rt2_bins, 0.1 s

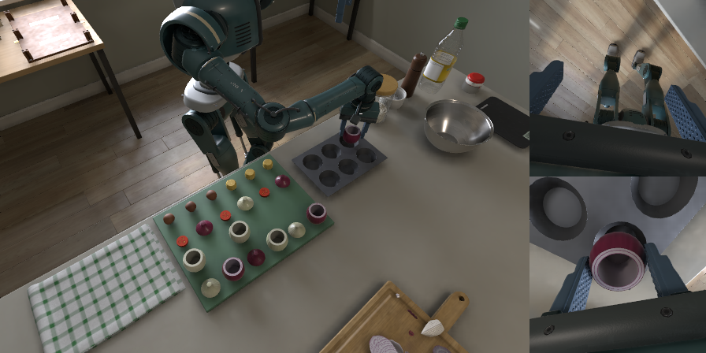R 526 -95 974, 0 0 -100, -97 -23 0, 56. L 380 163 1230, 0 0 -100, 0 -100 0, 110. Base. Camera 556 -894 1748, -23 54 -81, 92 39 0

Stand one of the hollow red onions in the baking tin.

0 128 128 124 128 128 128 130 128 128 128 128 128 128 0 128 128 128
